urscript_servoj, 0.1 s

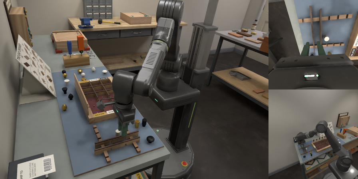R joints -43 48 66 0 66 44, 537 362 106, 0 0 -100, -2 -100 0, 26. Torso joints 476. Base. Camera 781 896 660, -40 -75 -52, -90 44 6
servoj([-0.7572, 0.8318, 1.1592, 0.0004, 1.1439, 0.7726])
rq_move(194)
set_torso([0.476])
set_base([0.000, 0.000, 0.0000])

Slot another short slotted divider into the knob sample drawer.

servoj([-0.7574, 0.8676, 1.1784, 0.0004, 1.0904, 0.7727])
